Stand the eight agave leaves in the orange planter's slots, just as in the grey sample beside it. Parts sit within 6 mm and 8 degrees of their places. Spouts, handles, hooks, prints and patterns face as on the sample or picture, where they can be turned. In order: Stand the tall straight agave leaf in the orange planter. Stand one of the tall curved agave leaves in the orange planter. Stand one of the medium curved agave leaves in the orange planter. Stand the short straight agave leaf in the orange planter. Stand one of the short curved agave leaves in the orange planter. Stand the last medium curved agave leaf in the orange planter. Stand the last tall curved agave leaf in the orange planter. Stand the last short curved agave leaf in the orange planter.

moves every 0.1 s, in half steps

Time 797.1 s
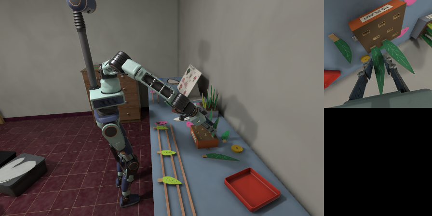C526 R564627446566569529493467594038e448536459

hold
hold
R500504500500500502515
hold
hold
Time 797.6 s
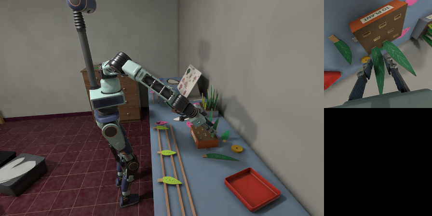C526 R564628446566569529494467594045e448537459

hold
R500498500
hold
hold
R492496498
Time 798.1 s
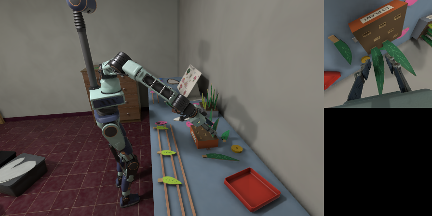C526 R564628447566570529494467594053e448537459

R482492498
R468482510500500502500
R458474528498500506500
R450462554494500514500
R445456578490500522500
